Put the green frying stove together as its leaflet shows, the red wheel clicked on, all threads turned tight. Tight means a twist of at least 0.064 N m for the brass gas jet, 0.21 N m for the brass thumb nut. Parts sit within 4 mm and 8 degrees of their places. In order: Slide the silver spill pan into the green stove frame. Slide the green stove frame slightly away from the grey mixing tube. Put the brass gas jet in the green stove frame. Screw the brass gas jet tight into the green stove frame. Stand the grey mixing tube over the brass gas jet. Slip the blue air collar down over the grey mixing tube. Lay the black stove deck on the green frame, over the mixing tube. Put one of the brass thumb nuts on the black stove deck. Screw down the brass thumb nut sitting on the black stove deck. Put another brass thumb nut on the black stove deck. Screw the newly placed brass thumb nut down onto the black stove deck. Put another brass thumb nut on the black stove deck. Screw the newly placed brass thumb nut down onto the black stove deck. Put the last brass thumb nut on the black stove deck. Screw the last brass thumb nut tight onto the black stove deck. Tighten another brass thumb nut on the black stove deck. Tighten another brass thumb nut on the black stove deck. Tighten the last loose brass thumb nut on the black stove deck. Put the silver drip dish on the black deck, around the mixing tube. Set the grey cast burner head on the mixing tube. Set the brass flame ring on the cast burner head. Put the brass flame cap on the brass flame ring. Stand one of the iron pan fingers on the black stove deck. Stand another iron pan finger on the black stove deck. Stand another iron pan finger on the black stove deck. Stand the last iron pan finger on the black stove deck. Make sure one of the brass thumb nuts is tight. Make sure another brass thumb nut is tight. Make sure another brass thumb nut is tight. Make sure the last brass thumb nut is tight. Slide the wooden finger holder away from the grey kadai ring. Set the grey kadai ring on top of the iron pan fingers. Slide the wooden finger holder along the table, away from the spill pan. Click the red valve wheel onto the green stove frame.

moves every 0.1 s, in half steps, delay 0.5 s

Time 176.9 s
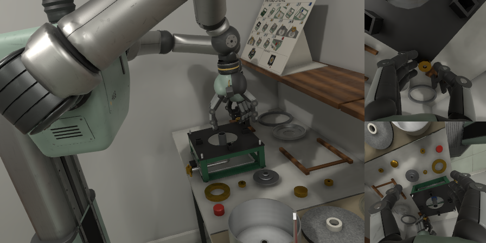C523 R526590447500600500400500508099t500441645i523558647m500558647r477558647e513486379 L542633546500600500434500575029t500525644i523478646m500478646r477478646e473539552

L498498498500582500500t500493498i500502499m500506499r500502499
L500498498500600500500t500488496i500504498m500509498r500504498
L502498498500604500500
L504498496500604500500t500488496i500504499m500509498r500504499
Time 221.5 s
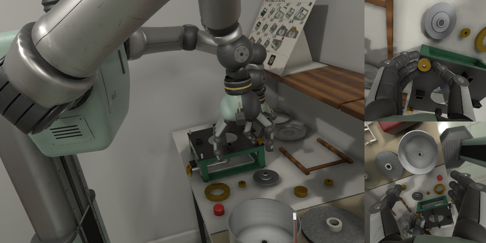C523 R525590403500600500400500508099t500441645i523558647m500558647r477558647e513480339 L552633490500600500405500468024t500520645i523481646m500478647r477482647e501537535

L500498500500610500500t500488495i500505498m500511497r500504498
L500496498500612500500t500489496i500503499r500503499e510482493
L500496498500612500500r500502500
L502498498500610500500
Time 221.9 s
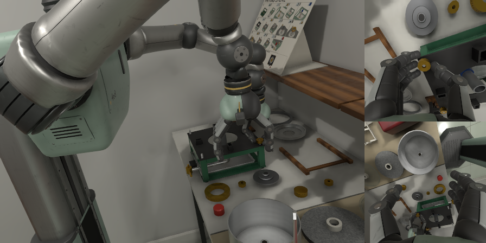C523 R525590403500600500400500508099t500441645i523558647m500558647r477558647e513480339 L552633490500600500406500533024t500519645i523482646m500478647r477484646e501535535

L500498496500610500500m500512497
L500496496502610498500
L500498496502612498500e513484489
L500498494500612500500
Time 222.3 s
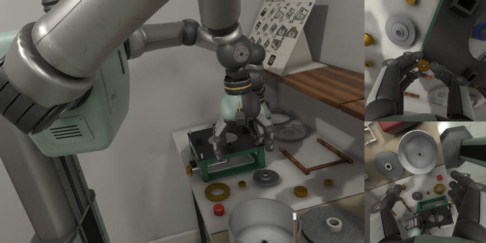C523 R525590403500600500400500508099t500441645i523558647m500558647r477558647e513480339 L552633491500600500471500596022t500518644i523487644m500478647r477489644e502531535

L500496494500610500500
L498498494502610500500
L498498494502612500500t500491497m500511497e513486489
L496498494500610500500
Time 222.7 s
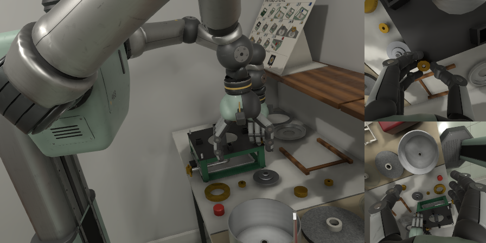C523 R525590403500600500400500508099t500441645i523558647m500558647r477558647e513480338 L553633491500600500551500586022t500518644i523487644m500478647r477489645e503529534

L496496494500610500500
L496498494500610500500r500499500e511480487
L496498494500610500500
L494498496500610500500
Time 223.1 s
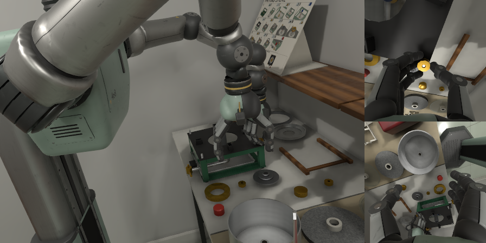C523 R525590403500600500400500508099t500441645i523558647m500558647r477558647e513480339 L554633491500600500596500529022t500518644i523487644m500478647r477489645e504527533

L494498496500610500500
L494498496500610500500e506496494
L494498498500612498500
L494498498500612498500
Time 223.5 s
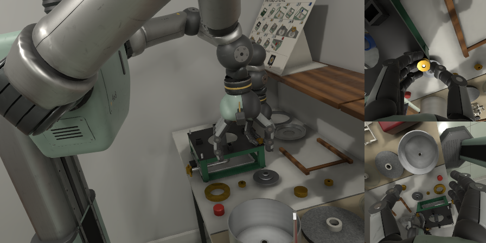C523 R525590403500600500400500508099t500441645i523558647m500558647r477558647e513481338 L554633490500600500580500439022t500518644i523487644m500478647r477489645e506522531

L494498498502602500500
L496498498500564500500
L496498498500522500500
hold
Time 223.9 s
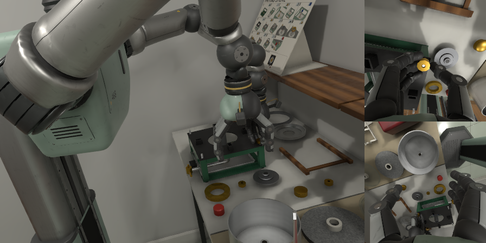C523 R525590403500600501400500508099t500441645i523558647m500558647r477558647e513480339 L553633490500600500508500400022t500517644i523487644m500477647r477489645e506519531

L498498500500500500500t500493497
hold
hold
hold
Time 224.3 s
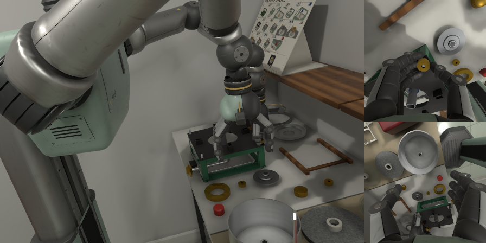C523 R525590403500600501400500508099t500441645i523558647m500558647r477558647e513480339 L553633490500600500460500409022t500517644i523487644m500477647r477489645e507518530

hold
L498498500500498500500t500496498m500506498
L498498500500496500500t500499500m500500501
L498498502500494500500t500501500i500499500m500499500r500499500
L498498502500486500500m500499500
L498498502500450500500i500498500m500499500r500498500
L498498500500410500500t500500499i500498500m500498500r500498500
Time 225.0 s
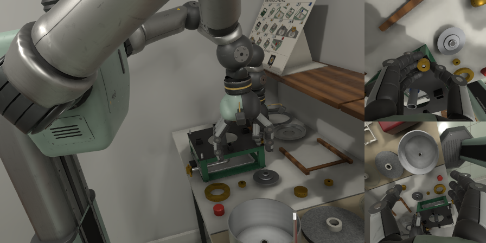C523 R525590403500600501400500508099t500441645i523558647m500558647r477558647e513480339 L553633490500600500460500408023t500518644i523487644m500478647r477489645e507518530

L498498498500392500500t500504500i500494501m500495500r500494501
L500498498500390500500t500507499i500492501r500490501
L498498498500388500500t500507499i500491501m500498499r500490501e498514502
L498498498500388500500t500504500i500493501m500501499r500492501
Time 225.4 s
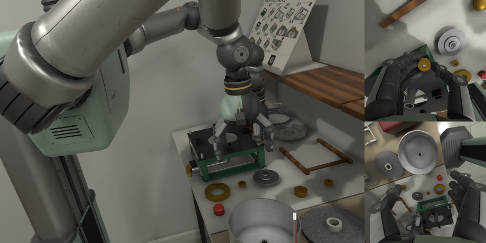C523 R525590403500600501400500508099t500441645i523558647m500558647r477558647e513480339 L553633490500600500470500405026t500520645i523487644m500477647r477488645e507518530

L498496498500388500500i500496501
L498498496500388500500
L498498496502388500500i500499501m500501500
L498498498502390500500e502514498
